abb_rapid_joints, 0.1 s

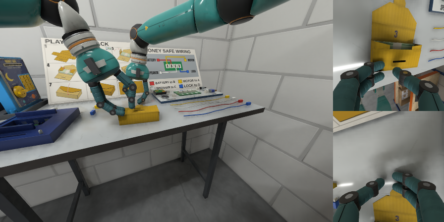R joints 106 35 -80 51 -82 73 -45, 662 -76 19, 6 17 -98, -13 -98 -18, 14, tips 0 -16 146, 12 15 147, -12 14 147. L joints 90 39 -56 94 -95 79 -26, 497 -31 54, -4 -39 -92, -8 -91 40, 14, tips 0 16 145, 12 -15 146, -12 -15 146. Torso joints 408. Base. Camera 184 -33 171, 85 -33 -41, -36 -93 0
T_ROB_R: MoveAbsJ [105.7,34.9,-80.1,50.7,-81.7,73.2,-45.3], vmax, fine, tool0;
T_ROB_R: g_MoveTo 13.6;
T_ROB_R: Set_thumb [0.0,-15.9,145.9];
T_ROB_R: Set_index [11.5,14.9,147.0];
T_ROB_R: Set_middle [-11.5,14.5,146.7];
T_ROB_L: MoveAbsJ [89.9,39.5,-56.2,94.1,-94.7,78.9,-25.6], vmax, fine, tool0;
T_ROB_L: g_MoveTo 14.1;
T_ROB_L: Set_thumb [0.0,16.1,145.4];
T_ROB_L: Set_index [11.5,-15.2,146.5];
T_ROB_L: Set_middle [-11.5,-15.0,146.5];
Set_torso [408.0];
Set_base [0.0,0.0,0.0];

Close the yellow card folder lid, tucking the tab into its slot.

T_ROB_R: MoveAbsJ [105.5,35.7,-80.3,52.7,-82.0,72.7,-44.0], vmax, fine, tool0;
T_ROB_R: g_MoveTo 13.7;
T_ROB_R: Set_index [11.5,15.5,146.8];
T_ROB_R: Set_middle [-11.5,14.9,147.0];
T_ROB_L: MoveAbsJ [89.4,39.2,-56.6,93.6,-94.8,78.7,-26.0], vmax, fine, tool0;
T_ROB_L: g_MoveTo 24.6;
T_ROB_L: Set_thumb [0.0,15.8,145.6];
T_ROB_L: Set_index [11.5,-35.7,151.3];
T_ROB_L: Set_middle [-11.5,-15.4,146.6];
Set_base [-0.1,0.1,0.0];
